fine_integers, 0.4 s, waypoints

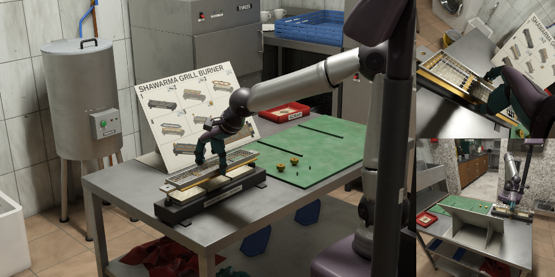R 517 165 102, 0 0 -100, 99 13 0, 68, tips 15 6 124, 23 88 125, 6 88 125, -10 43 55, -22 41 51. Base. Camera -673 1021 751, 76 -54 -36, -59 -80 -5
51696,16545,10189,-20766,-23548,-24,6755,1496,576,12447,2330,8830,12545,599,8832,12525,-1038,4326,5549,-2193,4146,5069,0,0,0

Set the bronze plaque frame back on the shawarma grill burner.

51795,16636,9771,-20745,-23537,30,5330,1780,4833,11640,2241,6764,12447,624,6662,12110,-1062,4360,5528,-2149,4142,5066,-9,46,0
